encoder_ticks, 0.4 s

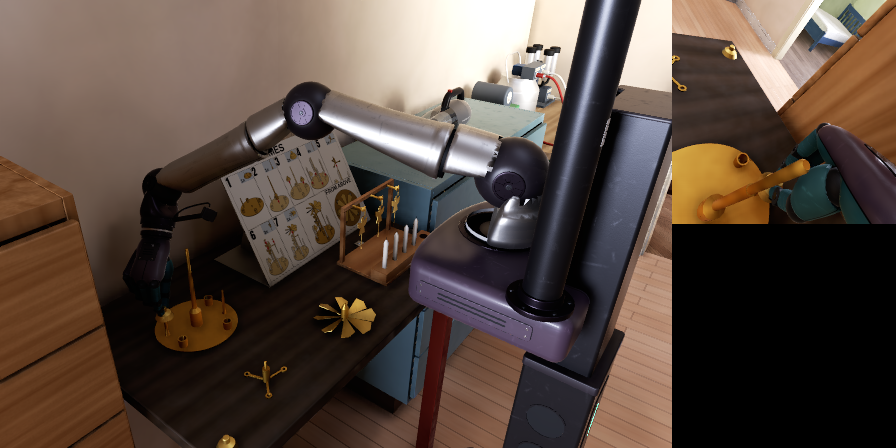R joints -18 80 13 41 26 69 -111, 587 336 77, -1 0 -100, -50 86 0, 1, tips 15 35 124, 16 57 126, 7 46 62, -10 43 56, -22 42 51. Torso joints 765. Base. Camera -196 796 740, 53 -69 -49, -79 -62 2
1846,2959,2193,2516,2343,2827,784,1,15,35,124,16,57,126,7,46,62,-10,43,56,-22,42,51,765,0,0,2048

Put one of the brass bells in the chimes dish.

1846,2923,2196,2547,2344,2827,794,19,15,19,124,15,73,125,7,45,66,-10,42,60,-22,41,54,765,0,0,2048
